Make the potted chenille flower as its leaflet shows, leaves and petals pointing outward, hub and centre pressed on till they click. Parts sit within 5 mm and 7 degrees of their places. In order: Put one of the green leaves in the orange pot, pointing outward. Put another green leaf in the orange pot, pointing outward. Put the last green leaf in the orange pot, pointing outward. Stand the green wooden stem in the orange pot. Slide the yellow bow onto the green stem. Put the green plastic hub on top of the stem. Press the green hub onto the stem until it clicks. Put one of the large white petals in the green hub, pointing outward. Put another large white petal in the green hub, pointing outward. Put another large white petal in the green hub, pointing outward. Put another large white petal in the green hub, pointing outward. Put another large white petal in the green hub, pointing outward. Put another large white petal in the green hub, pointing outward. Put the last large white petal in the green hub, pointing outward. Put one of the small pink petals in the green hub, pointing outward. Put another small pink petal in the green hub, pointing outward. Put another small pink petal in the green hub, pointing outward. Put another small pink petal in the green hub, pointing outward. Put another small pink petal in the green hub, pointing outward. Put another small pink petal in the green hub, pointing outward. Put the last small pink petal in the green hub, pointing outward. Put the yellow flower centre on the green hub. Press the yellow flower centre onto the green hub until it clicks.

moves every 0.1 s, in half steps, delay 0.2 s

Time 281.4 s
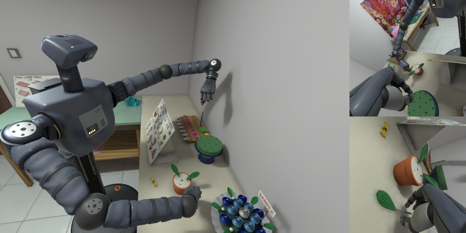C532 R535690354545589505490500599010t515529624i515564625m506544575r490540567l479539560e447621309 L548602454500600500539500592000t514459624i517448626m506457570r490459563l478461557e491573501

R504508502
hold
R500500500
hold
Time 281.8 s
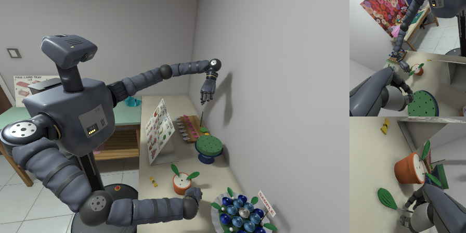C532 R537692355545589505490499599010t515529624i515564625m506544575r490540567l479539560e448623312 L548602454500600500539500592000t514459624i517448626m506457570r490459563l478461557e491573501

Rt500504500i500497500
Rt500505500i500496500
hold
Rt500501500i500499500 Lt501497499i501502499
Rt501505499i501495499m500500498r500501498l500500498
Rt500501500i500499500m500500499r500500499l500500499
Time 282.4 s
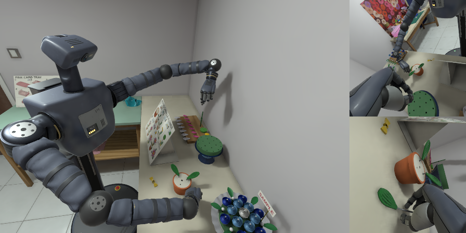C532 R536692355545589505490499599005t515533624i515561625m506543575r490540567l479539560e448623313 L548602454500600500539500592000t514459624i517448626m506457570r490459563l478461557e491573501

Rt500505499i500495499m500500498r500500498l500500499 Li500503499
Rt500499501i500501501m500500501r500500501l500500501
Rt500502499i500498499m499500500r500501500
Rt500498501i500502501m500500501r500500501
hold
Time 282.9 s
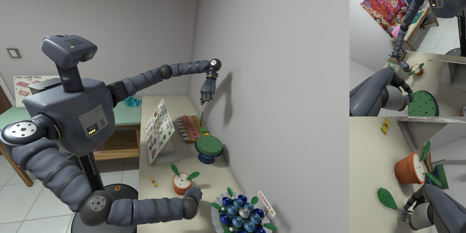C532 R536692355545589505490499599000t515536624i516558625m506543574r490540566l478539559e448623313 L548602454500600500539500592000t515459624i517447626m506457570r490459563l478461557e491573501

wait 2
Rt500502500i500498500
Rt500506498i500494498m500500499r500500499l501500499
Rt500502500i500498500m500500501r500501500l501500500
Ri500499500r500500501
Rt500499500i500501500m500500501r500500501
hold
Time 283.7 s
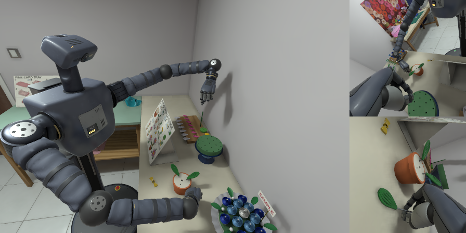C532 R536692355545589505490499599000t515538624i516555625m506543574r490540566l479539559e448623313 L548602454500600500539500592000t515459624i517447626m506457570r490459563l478461557e491573501

hold
Rt500504500i500497500
Ri500497501
hold
Rt500501499i500498499m500500499
